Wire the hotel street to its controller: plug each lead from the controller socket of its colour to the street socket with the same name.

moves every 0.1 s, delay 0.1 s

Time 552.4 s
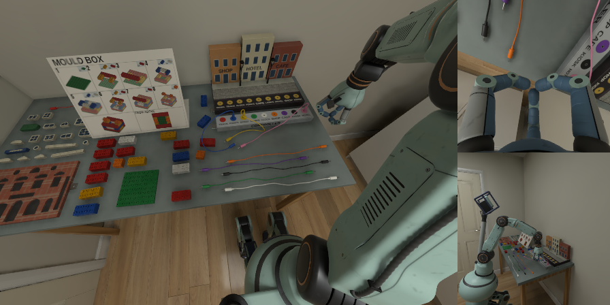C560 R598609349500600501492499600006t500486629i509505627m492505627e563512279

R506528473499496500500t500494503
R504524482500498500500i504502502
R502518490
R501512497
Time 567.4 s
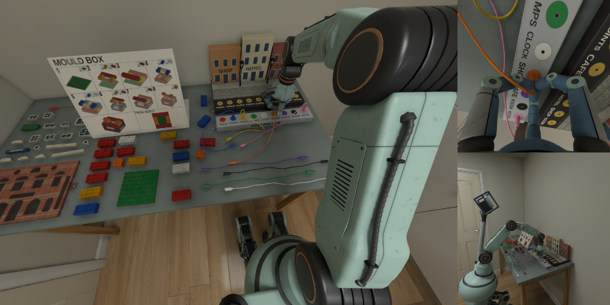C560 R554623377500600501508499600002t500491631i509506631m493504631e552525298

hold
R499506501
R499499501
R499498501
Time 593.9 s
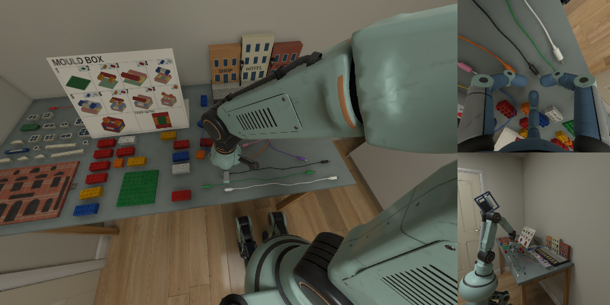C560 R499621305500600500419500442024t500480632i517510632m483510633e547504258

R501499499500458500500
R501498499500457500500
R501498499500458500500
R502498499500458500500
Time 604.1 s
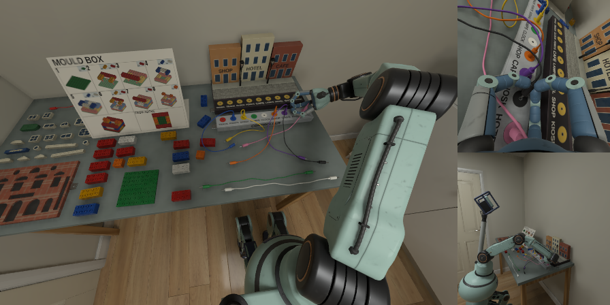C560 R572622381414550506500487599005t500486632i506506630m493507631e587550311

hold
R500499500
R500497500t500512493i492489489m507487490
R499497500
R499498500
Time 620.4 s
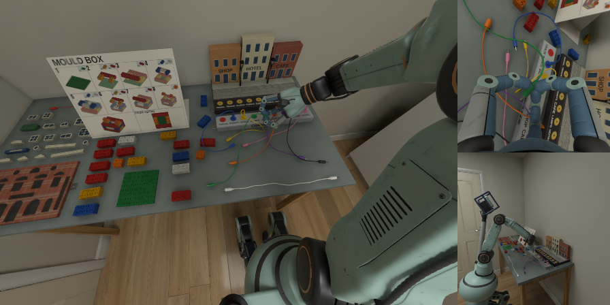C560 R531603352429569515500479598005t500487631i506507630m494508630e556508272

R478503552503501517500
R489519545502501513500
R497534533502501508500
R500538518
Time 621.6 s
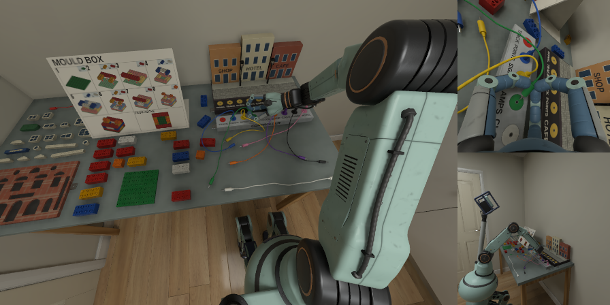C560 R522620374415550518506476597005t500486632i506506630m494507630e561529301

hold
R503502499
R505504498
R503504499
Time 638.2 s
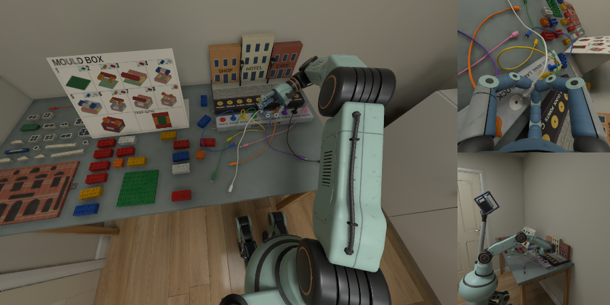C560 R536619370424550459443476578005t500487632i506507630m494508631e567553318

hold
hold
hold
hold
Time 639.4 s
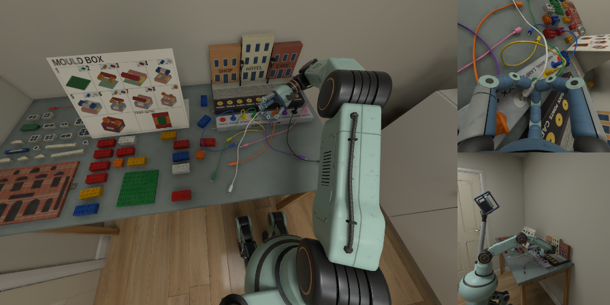C560 R537622371424550459443476579005t500487632i506507630m494508631e567555319

hold
Rt500513492i489490489m512489488
Rt500514490i487489487m514488486
Rt500516489i485488485m515487484
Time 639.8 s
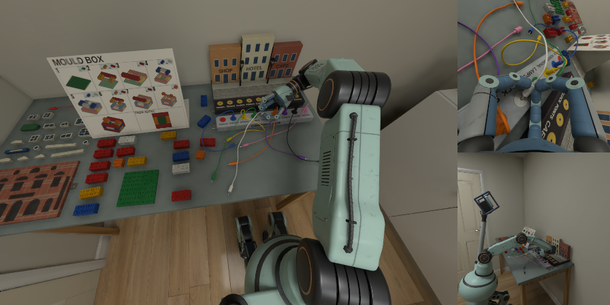C560 R537622371424550459443476579005t500487632i506507631m494508631e568556319

Rt500515490i486488486m515487485
R503501502499501499500t500513491i488490488m513488487
R505501504498502497500t500512493i489490490m511489489
R506501506498502495500t500511493i490491491m510490490
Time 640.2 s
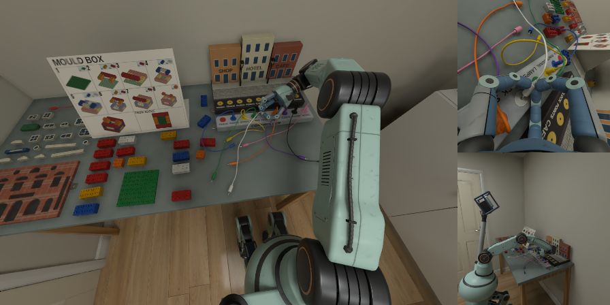C560 R537622372424551460443478579005t500487632i506507631m494508631e568556319

R506502506498503494500t500511494i491491492m509490491
R507503506499503492500t500511494i491492492m508490491
R508503507500503490500m507490492
R507504506501503488500t500511494i490492492
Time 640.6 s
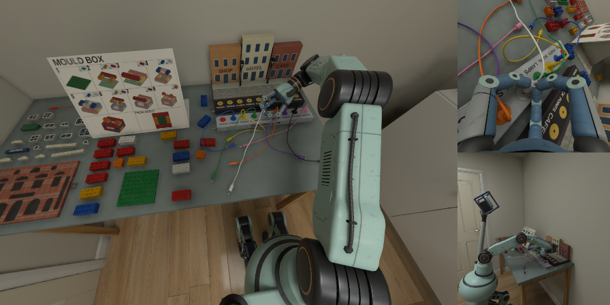C560 R540622374428557462445485582006t500487633i508507631m496508632e568555319

R504504505503503488500
R502502502505501489500i491492493
R501503501505500490500
R501504501505500491500
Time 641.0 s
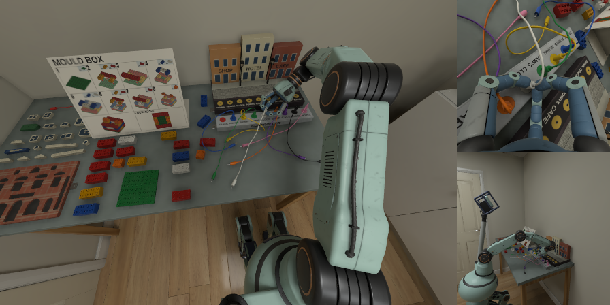C560 R541623375437570467445490583006t500486634i508506631m496509631e566550317

R500504500504500493500
R500504500502500496500
hold
hold
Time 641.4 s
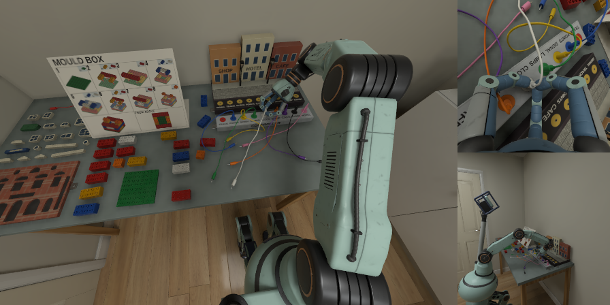C560 R541623375443576470444491583006t500486634i508506631m496509631e563545314

R501503501t500511493i492494495m505494494
R500501501500500499500t500505495i498497498m499497497
R500500501502500496500t500499498i505501501m493501501
R500500500505500491500t500497499i507502502m490502502
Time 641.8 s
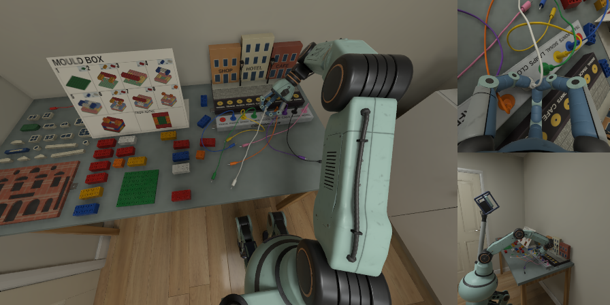C560 R541623375444577470444491583007t500486634i508507631m496509631e563545314

R499498499509499483500t500497499i508502503m490502502
R498496498513499475500i506502502m493499501
R498495498516500470500i502501501m497498500
R498494498516500469500
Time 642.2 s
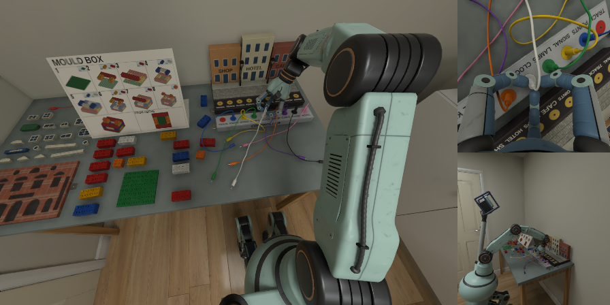C560 R542623375469593483442495581019t500482632i516509633m485509633e557534307

R498493499513500476500i499500500
R498494500509500483500
R500497500504500491500t500501500
hold
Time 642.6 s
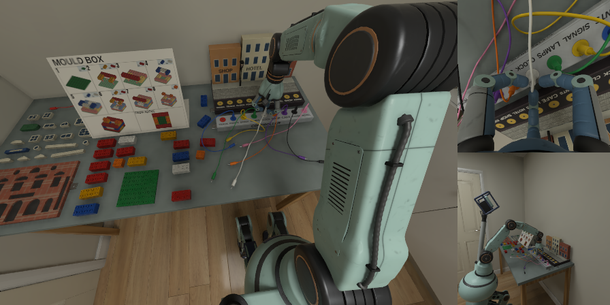C560 R542620375499600500441500581019t500482632i515509633m485508633e549524296

Ri500500499
R499501500500500500500
hold
R500500500
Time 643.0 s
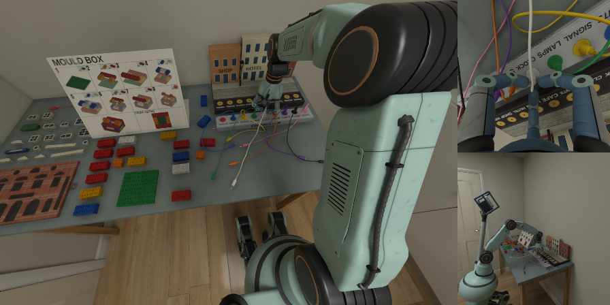C560 R542620375500600500441500581018t500483632i515509632m485508633e548523296

hold
hold
Rt500503501i498498501m503498500
Rt500504501i496498501m505498500
Rt500505500i496498500m505498500
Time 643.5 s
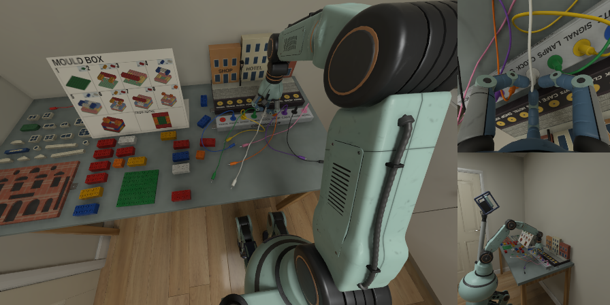C560 R542620375500600500441500581016t500485633i514508633m486508633e548523296

Rt500505500i495497500m505498500
Rt500505500i495497500m505497500
Rt500505500m505497500
Rt500500499i495497500m502498500
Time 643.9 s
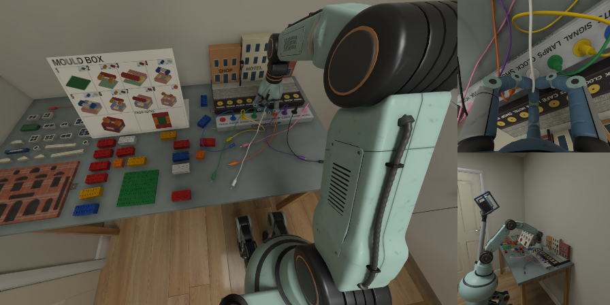C560 R542620375500600500441500581003t500490633i509505633m492505633e548523296

Rt500499499i495497499m500500499
Rt500503498i497498498m503497497
Rt500511493i489494489m513492489
Rt500516489i483491483m519489483
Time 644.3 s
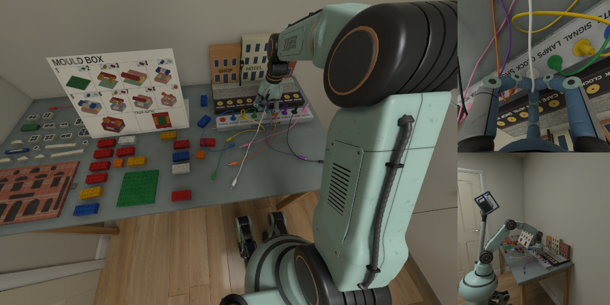C560 R542620375500600500441500581001t500490633i506503633m492505633e548523296

R500501500i483490483m519489482
R500502500
R500503500t500515488i482489481m520488481
R500505500t500517486i480488478m522487478
R500509500t500519485i478487476m524485475
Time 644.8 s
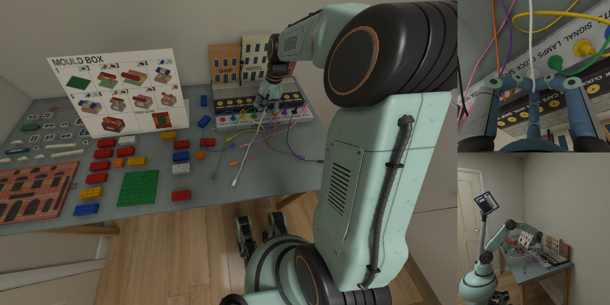C560 R542620375500600500441500581001t500491633i506504633m492505633e548523296

R500513500t500519484i477486475m525485474
R500517500
R500519500
R500517501
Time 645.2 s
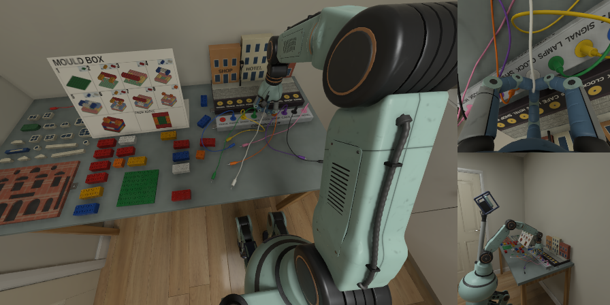C560 R542622375500600500441500581001t500491632i506504632m492505633e548524297

R500518501
hold
hold
R500508501
R500500501
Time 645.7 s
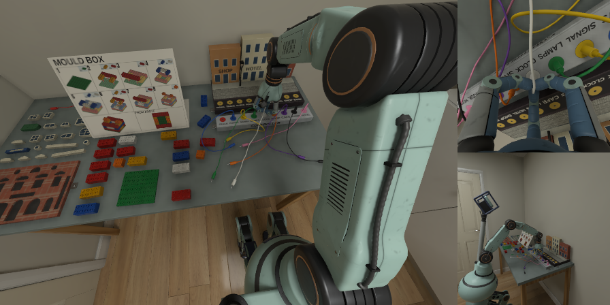C560 R542622376500600501441499581001t500491632i506504632m492505633e548524297

R500499501
R500499501
hold
Rt500517486i480489479m522487478
Rt500516488i482490482m520488481
Rt500509492i489493488m514492487
Rt500496498i502501496m500500495
Rt500487499i512507499m490506498
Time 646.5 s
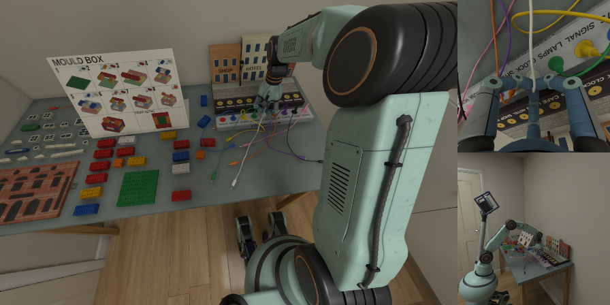C560 R542622375500600500441500581001t500491633i506503633m492505633e548524296

Rt500486501i515509501m487507500
Rt500489501m488507502
Rt500496500m494503501
Ri504503501m499501501
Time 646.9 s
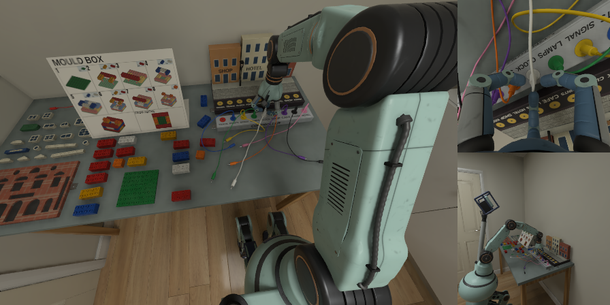C560 R542621375500600500441500581028t500477633i518510632m481511632e548524296

hold
Rt500501500i503502501
R499499500i503502501
R499496500
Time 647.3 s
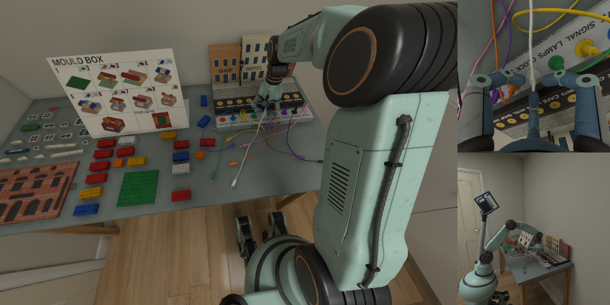C560 R542621375500600500441500581029t500477632i519511632m480512633e548524296

R500492500
R500485500i503501501
R500479500
R500474500i499499500
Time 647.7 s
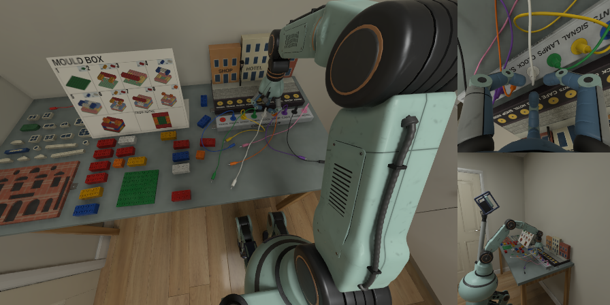C560 R542617375500600500441500581031t500477632i522513633m480512633e548523295

R500472500
R500477500i498499499
R500486500
R500493500
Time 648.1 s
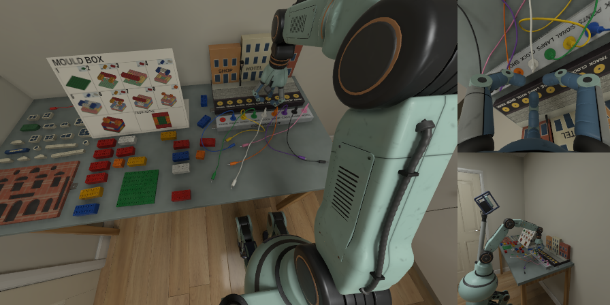C560 R542606375500600500441500581030t500477632i521512633m480512633e548520292

hold
hold
hold
R498480499501497500500t500501499i497499499m503498498
R495460496502491500500t500508496i489494494m512493493
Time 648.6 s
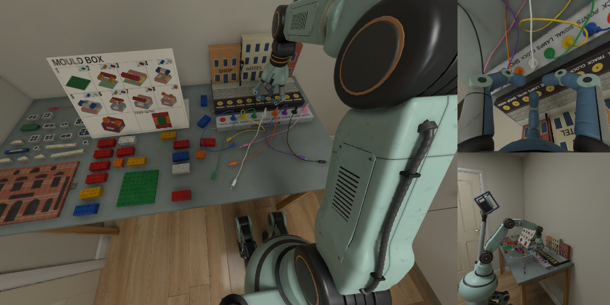C560 R542605375500600500441500581030t500477632i521512632m480512633e549520292

R486457489505479500500t500502499i496498498m504497497
R478465483508468500500t500509496i489493493m512493493
R475471481510462499500t500499501i500500501m499500501
R476476482510461497500t500497503i504502504m494503504
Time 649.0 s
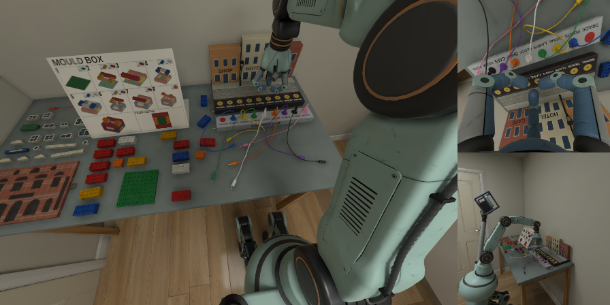C560 R536589371499600507420495560014t500483630i513508628m488507628e548513281

R477480483510461495500t500495504
R478482484510461494500
R480483485510462493500
R480483485510462492500
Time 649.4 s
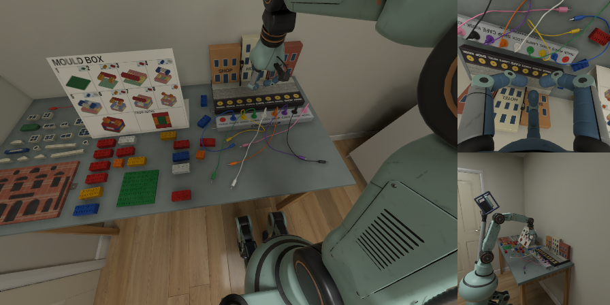C560 R526580364498598522400496506022t500480633i516509632m483509632e548506267

R480483485510463491500
R480483485511464490500
R480483485511464488500
R480483485511464486500
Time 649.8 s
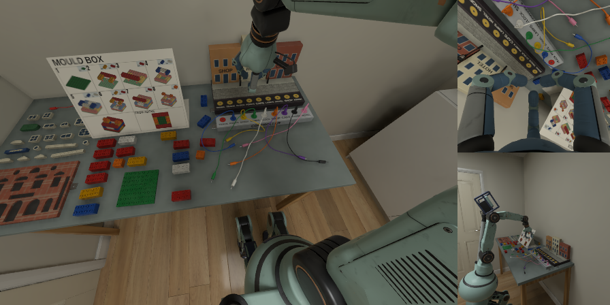C560 R517572358495593535413513453023t500480633i517510632m483510632e551503255

R479482484511464485500
R478482483512465484500
R477481483512467483500
R475479482511468482500
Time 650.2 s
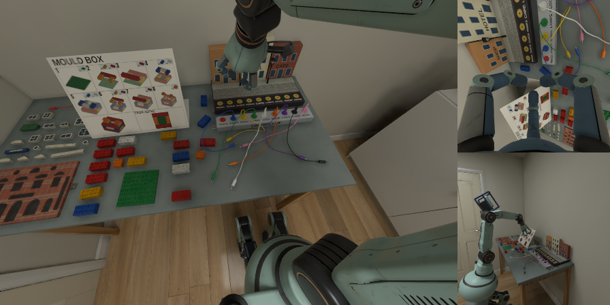C560 R508564351494587548454541421023t500480633i517510632m483510632e556501246

R473478480510470483500
R473478480510474484500
R483486488506485491500
hold
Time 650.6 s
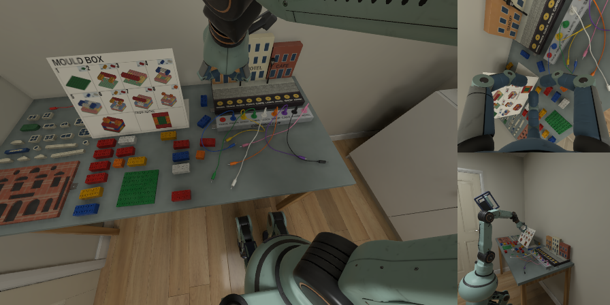C560 R497555343492580559504559420023t500480633i517510632m483510632e561501243

hold
hold
hold
B500501500
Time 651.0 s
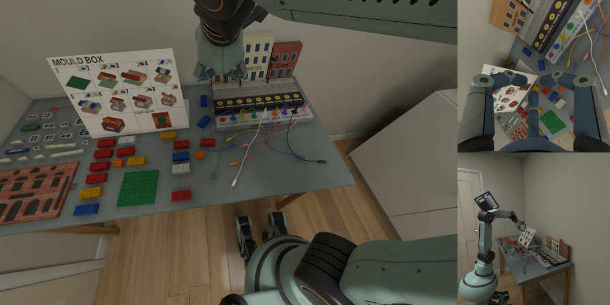C560 R495553342491580560509560421023t500480633i517510632m483510632e562501243

B500503500
B501505500
B501507500
B502509500
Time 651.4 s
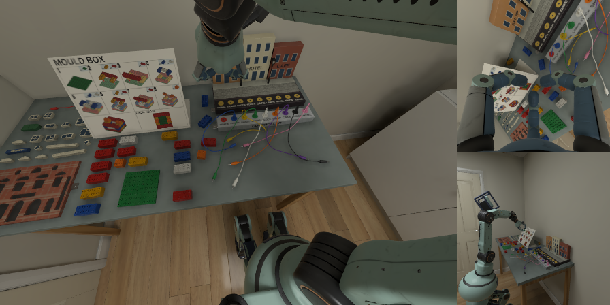C560 R495553342491580560509560421023t500480633i517510632m483510632e562501243

B502511500
B502512500
B502514500
B502516500
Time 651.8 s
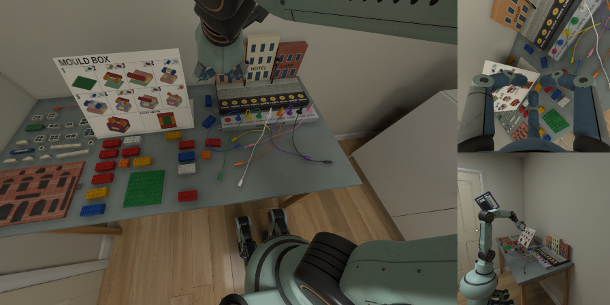C560 R495553342491580560509560421023t500480633i517510632m483510632e563501243

B503518501
B503520501
B504522500
B504523500
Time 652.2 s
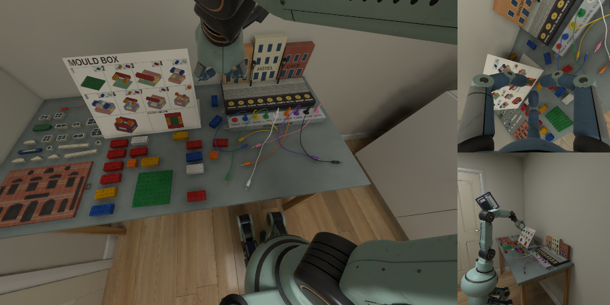C560 R495553342491580560509560421023t500480633i517510632m483510632e563501243

B504525500
B504526501
B504528501
B505529500
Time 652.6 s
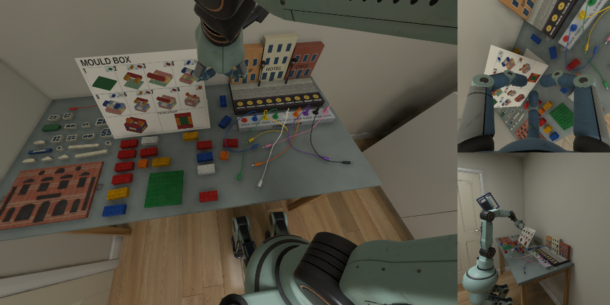C560 R495553342491580560509560421023t500480633i517510632m483510632e563501243

B505531500
B505532500
B505533501
B505534501
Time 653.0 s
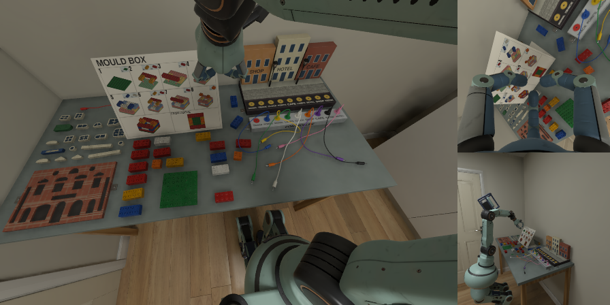C560 R495553342491580560509560421023t500480633i517510632m483510632e564501243

B506535500
B506536500
B506536501
B506537501
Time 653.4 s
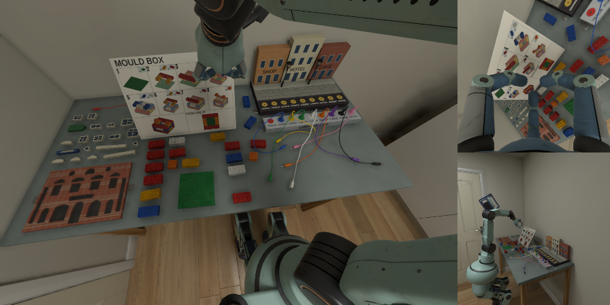C560 R495553342491580560509560421023t500480633i517510632m483510632e564501243

B506539500
B506540500
B506541501
B507541501
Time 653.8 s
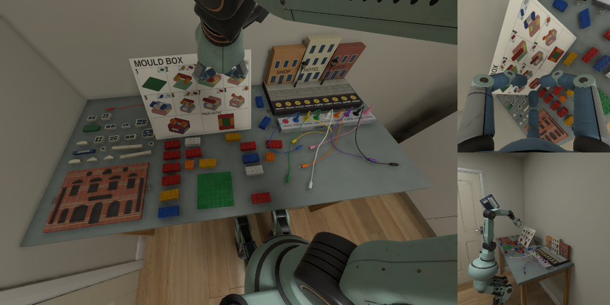C560 R495553342491580560509560421023t500480633i517510632m483510632e564501243

B507540501
B506540500
B506541500
B507541501
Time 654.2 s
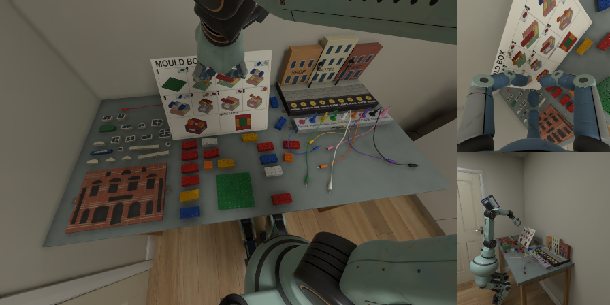C560 R495553342491580560509560421023t500480633i517510632m483510632e564501243

B507541501
B506540500
B506541500
B506541501
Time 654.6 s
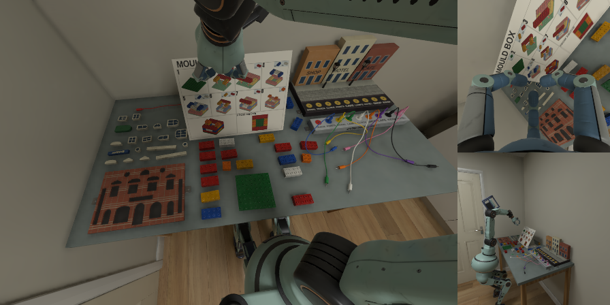C560 R495553342491580560509560421023t500480633i517510632m483510632e564501243

B507540501
B507539501
B506538500
B506538500
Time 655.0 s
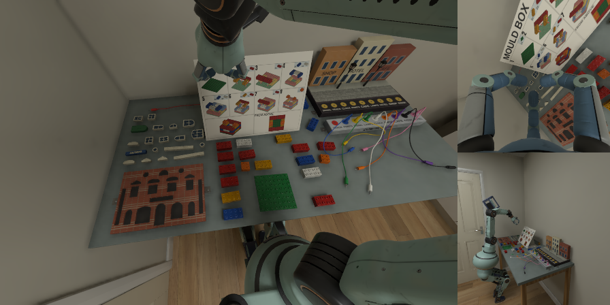C560 R495553342491580560509560421023t500480633i517510632m483510632e564501243

B506537500
B506536501
B505536501
B505535501
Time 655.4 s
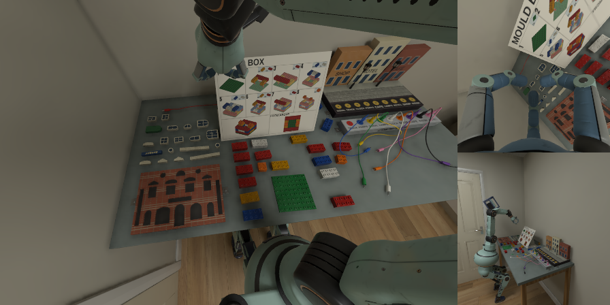C560 R495553342491580560509560421023t500480633i517510632m483510632e564501243

B505534500
B506532500
B505531500
B505530501
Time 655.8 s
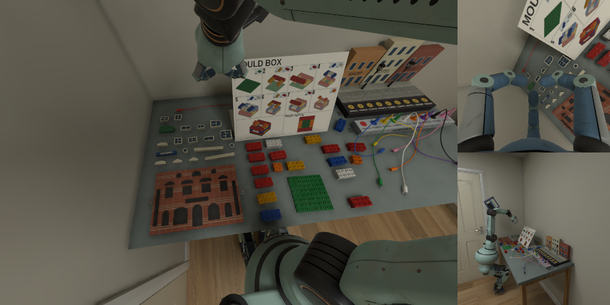C560 R495553342491580560509560421023t500480633i517510632m483510632e564501243

B504528501
B504526500
B504525500
B504524500
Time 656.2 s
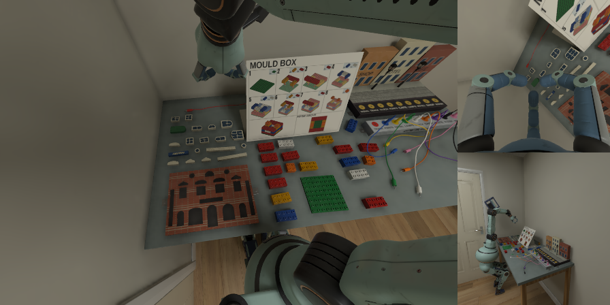C560 R495553342491580560509560421023t500480633i517510632m483510632e563501243

B504522501
B503520501
B503518500
B503517500
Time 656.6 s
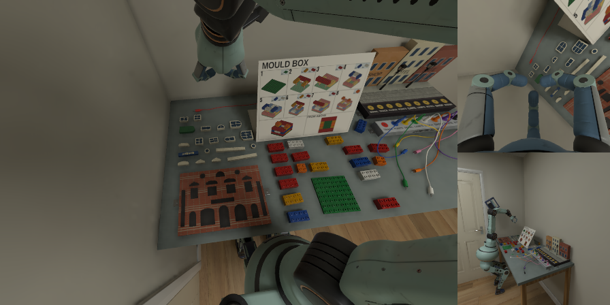C560 R495553342491580560509560421023t500480633i517510632m483510632e563501243

B502515500
B502513500
B502511500
B501509500
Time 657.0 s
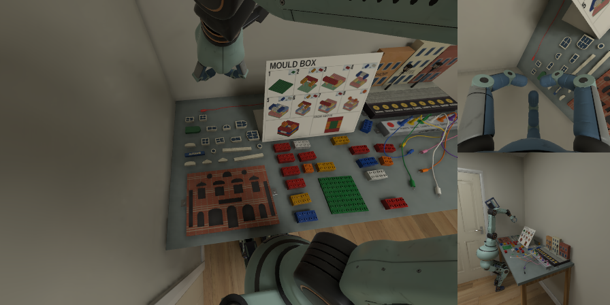C560 R495553342491580560509560421023t500480633i517510632m483510632e563501243

B501507500
B501505500
B501503500
hold
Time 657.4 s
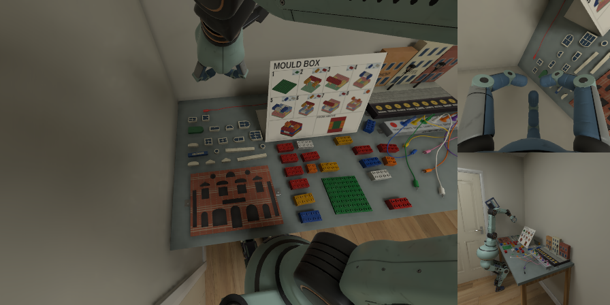C560 R495553342491580560509560421023t500480633i517510632m483510632e562501243

hold
hold
hold
hold
R495516512497500500500
